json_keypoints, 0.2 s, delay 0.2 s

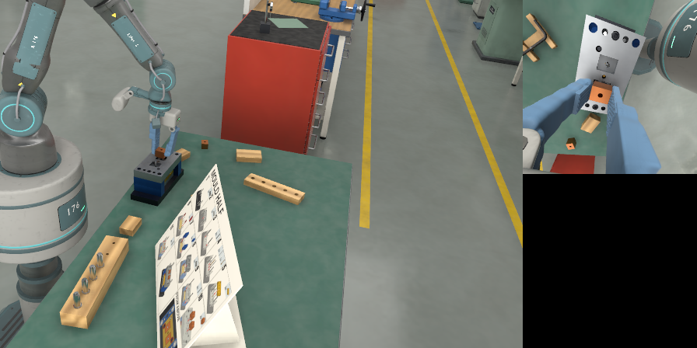R 356 175 123, -8 1 -100, -100 4 8, 29. Base. Camera 906 -1093 924, -14 83 -53, 97 23 11
{"arm": {"points": [365.3, 174.5, 242.4, 380.6, 174.3, 120.9, 331.5, 176.3, 124.7]}, "base": [0.0, 0.0, 0.000]}

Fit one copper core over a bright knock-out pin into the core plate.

{"arm": {"points": [365.1, 174.3, 233.1, 365.7, 174.6, 112.7, 345.7, 175.4, 114.3]}, "base": [0.1, 0.1, 0.000]}
